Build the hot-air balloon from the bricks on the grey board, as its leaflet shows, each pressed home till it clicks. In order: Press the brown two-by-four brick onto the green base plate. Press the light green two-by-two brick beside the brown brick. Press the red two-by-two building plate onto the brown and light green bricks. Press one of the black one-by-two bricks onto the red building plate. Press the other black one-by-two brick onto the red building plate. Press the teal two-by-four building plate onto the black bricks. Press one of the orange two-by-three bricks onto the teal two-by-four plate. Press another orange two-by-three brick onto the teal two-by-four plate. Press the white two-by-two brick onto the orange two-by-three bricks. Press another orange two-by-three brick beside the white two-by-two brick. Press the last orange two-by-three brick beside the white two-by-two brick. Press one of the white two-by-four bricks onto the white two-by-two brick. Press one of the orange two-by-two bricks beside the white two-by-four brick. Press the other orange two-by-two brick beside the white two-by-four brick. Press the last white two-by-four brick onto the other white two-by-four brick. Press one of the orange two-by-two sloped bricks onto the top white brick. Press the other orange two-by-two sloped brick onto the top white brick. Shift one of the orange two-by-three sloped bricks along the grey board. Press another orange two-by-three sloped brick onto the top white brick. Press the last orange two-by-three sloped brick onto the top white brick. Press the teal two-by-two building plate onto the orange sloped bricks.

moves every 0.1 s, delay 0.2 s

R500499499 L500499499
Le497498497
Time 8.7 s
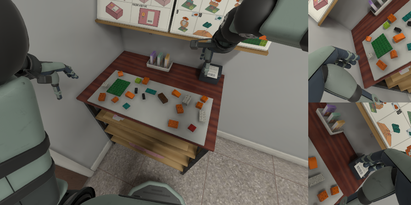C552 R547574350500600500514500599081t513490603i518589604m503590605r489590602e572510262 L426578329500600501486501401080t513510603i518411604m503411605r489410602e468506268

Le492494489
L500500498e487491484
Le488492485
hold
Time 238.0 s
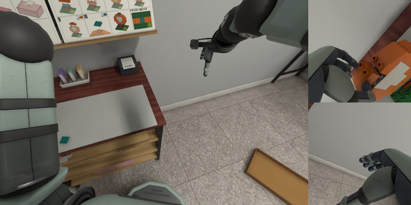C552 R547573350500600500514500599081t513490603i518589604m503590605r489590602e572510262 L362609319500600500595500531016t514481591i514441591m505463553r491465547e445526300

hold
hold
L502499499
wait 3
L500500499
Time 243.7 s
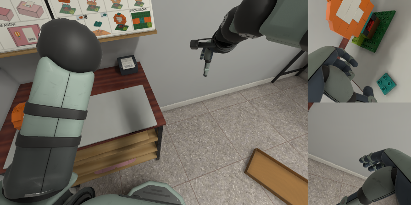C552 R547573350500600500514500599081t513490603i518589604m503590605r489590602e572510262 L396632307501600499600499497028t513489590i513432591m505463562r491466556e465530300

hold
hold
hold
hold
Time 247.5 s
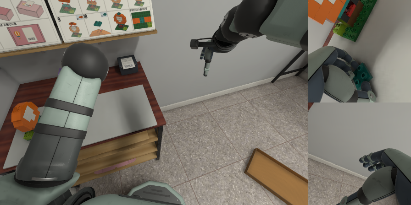C552 R547573350500600500514500599081t513490603i518589604m503590605r489590602e572510262 L396647308500600500600500498016t514480590i514440590m505463559r491466553e464543308

Lt501489497i501511497m500500497r500500498
L500499499t501488496i502512496r500500498
L500498499m500500498r500499498
L500491500500499500500t501487495i502513495m500500498r500499498
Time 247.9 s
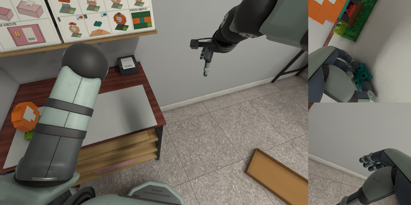C552 R547573350500600500514500599081t513490603i518589604m503590605r489590602e572510262 L396646308500600500600500498016t514480590i514441591m505463556r491466551e463543308

L498478501m500500498r500499498
L493466503500498500500
L486457506500496500500
L481453509500494500500m500499499r500499499
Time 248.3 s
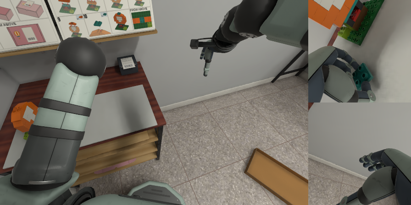C552 R547573350500600500514500599081t513490603i518589604m503590605r489590602e572510262 L395638308500600500600500499016t514480590i514441591m505463554r491465548e464535304

L478453510500494500500
L477454511500494500500
L475454512500494500500
L472458513500493500500
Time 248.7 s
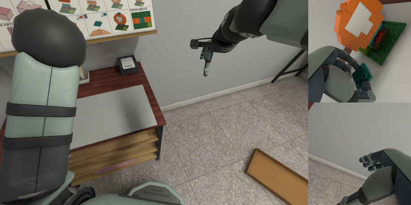C552 R547573350500600500514500599081t513490603i518589604m503590605r489590602e572510262 L386619313500600500600500508016t514480590i514441591m505462553r491464547e461523296

L468463515500491500500
L463472518500490500500
L457485521500489501500
L461499518500490501500
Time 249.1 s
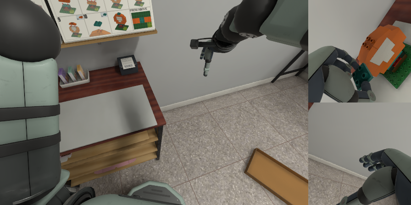C552 R547573350500600500514500599081t513490603i518589604m503590605r489590602e572510262 L372603320501600500598499520016t514480590i514441591m505462553r491464547e453519294

L474510512501493500500
L487511505501496500500
hold
L501500499
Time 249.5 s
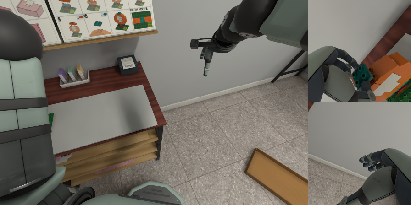C552 R547573350501600500514500599081t513490603i518589604m503590605r489590602e573510262 L361605325501600500595499531016t514480590i514441591m505462553r491464547e442525298

hold
hold
hold
hold
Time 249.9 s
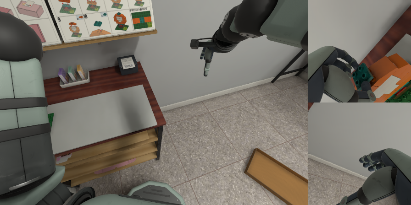C552 R547573350500600500514500599081t513490603i518589604m503590605r489590602e572510262 L360606326500600500595500531016t514480590i514441591m505462553r491464547e441526299

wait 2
L501498499
hold
L502498499
L502498499
hold
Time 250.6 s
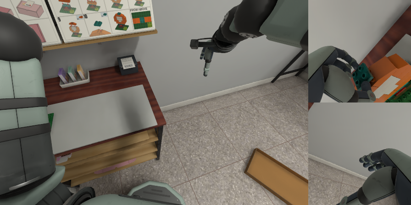C552 R547573350500600500514500599081t513490603i518589604m503590605r489590602e572510262 L360606326500600500595500531016t514480590i514441591m505462553r491464547e441526299

hold
L500501498501501501500
L500503498
L501505498502501501500
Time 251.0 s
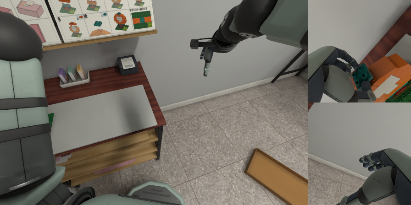C552 R547573350500600500514500599081t513490603i518589604m503590605r489590602e572510262 L360606326500600501595500530016t514480590i514441591m505462553r491464547e442525299

L501505498
L501503498502500500500e501504503
L500502498e501504503
L500502498e500503503
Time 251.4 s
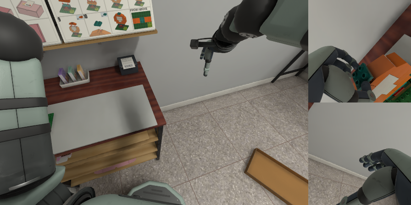C552 R547573350500600500514500599081t513490603i518589604m503590605r489590602e572510262 L360608325499600503596500530016t514480590i514441591m505462553r491464547e442526299

L501502498e499502502
L501503499
L501504499
hold
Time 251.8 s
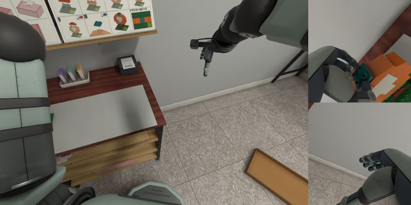C552 R547573350500600500514500599081t513490603i518589604m503590605r489590602e572510262 L360609325499600503595500530016t514480590i514441591m505462553r491464547e442527300

hold
L501501499t501490497i501510496
L501498499t500497499i500504499
Lt500501500i500499500
L500497499
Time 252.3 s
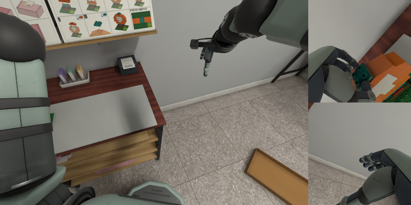C552 R547573350500600500514500599081t513490603i518589604m503590605r489590602e572510262 L360609325499600503595500530016t514480590i514441591m505462553r491464547e442527300

Lt500501500i500499500
L501497498t500501500i500499500
L501497498t500504500i500497500
L501496499t500499500i500502500m500501510r500503508
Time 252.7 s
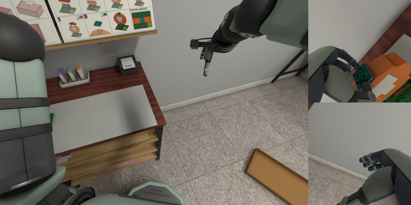C552 R547573350500600500514500599081t513490603i518589604m503590605r489590602e572510262 L360608325499600503595500530018t514482590i514439591m505462553r491464547e442526299

L501493499t500495500i500505500
L501490499t501492500i501509500
L501492498498500500500t501496500i501505500
L500495498496500499500i500505500
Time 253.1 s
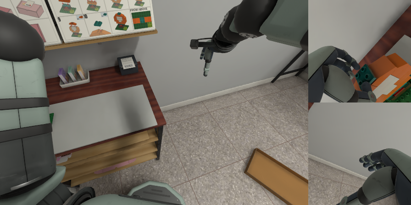C552 R547573350500600500514500599081t513490603i518589604m503590605r489590602e572510262 L360606325499600503595500530013t514479590i514443591m505463562r491467555e442525299

Li500503500
Lt500499500
Lt500497500
Lt500498500
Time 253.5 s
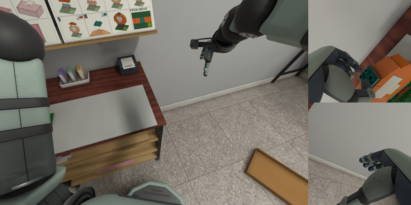C552 R547573350500600500514500599081t513490603i518589604m503590605r489590602e572510262 L360605325500600500596500530009t515477590i515448591m505463562r491467555e442526299

L502500498i501502500m500500499r500499499
L501501498i500500501m499500500r500499500
L501503499i500501500
L501505499t500498499i500501499m500500499r501500500
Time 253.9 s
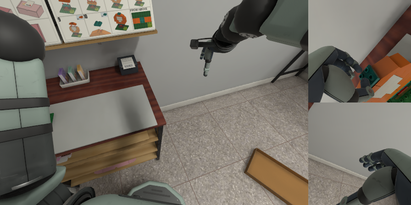C552 R547573350500600500514500599081t513490603i518589604m503590605r489590602e572510262 L360605325500600500596500530006t515475590i515449592m505463562r491466555e442526299

L500506499t500498500i500499500m501500500r500500501
L501506499
L500507499m500500501
L500510499i499499501
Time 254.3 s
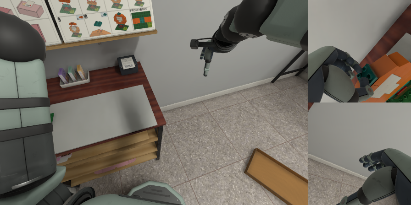C552 R547573350500600500514500599081t513490603i518589604m503590605r489590602e572510262 L360607325500600500595500530004t515473589i515449591m506463562r491466555e441526300

L499511498i499499501
L500512498
Lt499501502i499498502
L500510498t499503503i499496502
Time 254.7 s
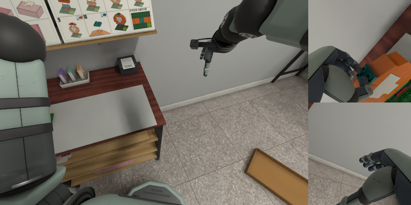C552 R547573350500600500514500599081t513490603i518589604m503590605r489590602e571510263 L359608325499600501596501530004t515472588i515449590m505463562r491466556e441527301

L500503499t499504504i499495503
L501496499t499505504
L500492499t499506504i499494503
L501490499i499499501
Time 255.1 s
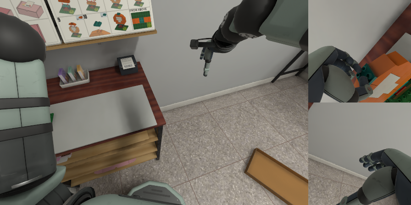C552 R547573350500600500514500599081t513490603i518589604m503590605r489590602e572510262 L360607325500600500595500530006t514473590i514445592m505463562r491466556e442526300

L501491499t500501500i500502499
L502494498t500499499
L501497498t501498498
hold
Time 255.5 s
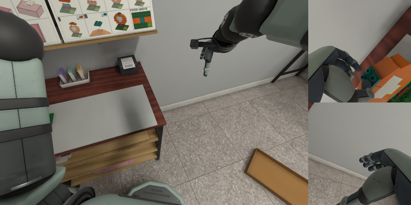C552 R547573350500600500514500599081t513490603i518589604m503590605r489590602e572510262 L360604325500600500596500530010t514477592i514445592m505463562r491466556e442525299

hold
L501499499
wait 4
L501500499
hold
hold
hold
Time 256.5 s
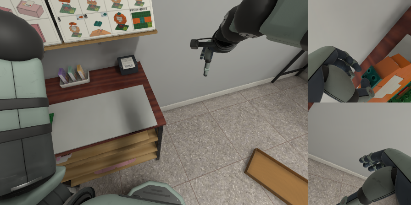C552 R547573350500600500514500599081t513490603i518589604m503590605r489590602e572510262 L360604325500600500596500530009t515476590i514445592m505463562r491466556e442525299

L507492492t499504500i499496499
L514484484t499508500i499493499
L520476478t499511500i499490499
L524472474t498511501i498489500
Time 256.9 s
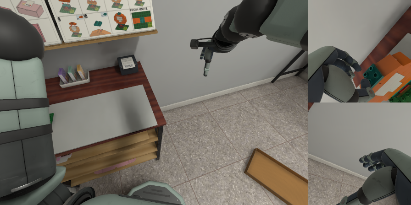C552 R547573350501600500514500599081t513490603i518589604m503590605r489590602e573510262 L363601322500600500596500530014t514479590i514442591m505463562r491466556e446522296

L526470473t499510501i499491501
L526470473t499506501
L526471473i500497501
L525472474
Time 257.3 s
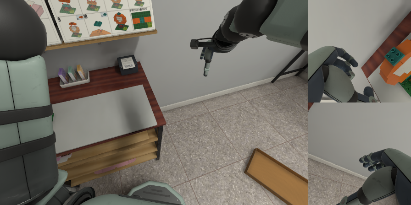C552 R547573350500600500514500599081t513490603i518589604m503590605r489590602e572510262 L373589311500600500596500530031t513491592i513431592m505463562r491466556e458514286

L521477478500499500500
L515483483e520498487
L507491491
hold
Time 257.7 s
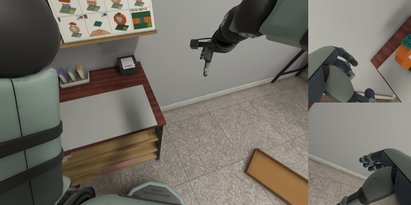C552 R547573350500600500514500599081t513490603i518589604m503590605r489590602e572510263 L382580302500600500595500530033t513492592i513429593m505463562r491466556e469510277

hold
hold
hold
hold
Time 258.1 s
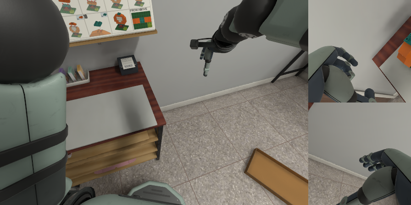C552 R547573350500600500514500599081t513490603i518589604m503590605r489590602e572510262 L382579302500600500595500530033t513492592i513429593m505463562r491466556e470510276

hold
hold
hold
hold
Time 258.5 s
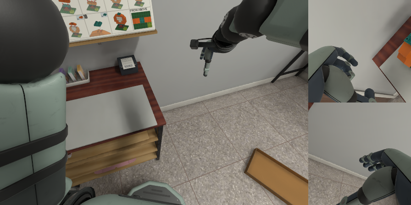C552 R547573350500600500514500599081t513490603i518589604m503590605r489590602e572510262 L382579302500600500595500530033t513492592i513429593m505463562r491466556e470510276

hold
hold
hold
hold
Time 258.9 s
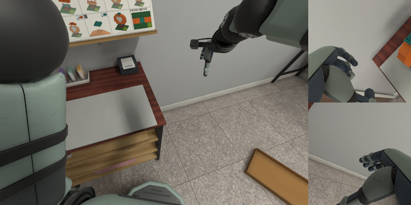C552 R547573350500600500514500599081t513490603i518589604m503590605r489590602e572510262 L382579302500600500595500530033t513492592i513429593m505463562r491466556e470510276

hold
hold
hold
hold
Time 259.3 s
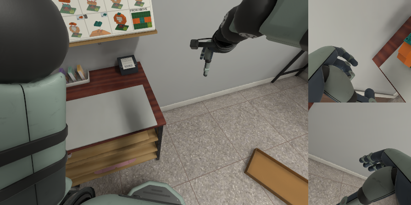C552 R547573350500600500514500599081t513490603i518589604m503590605r489590602e572510262 L382579302500600500595500530033t513492592i513429593m505463562r491466556e470510276

done
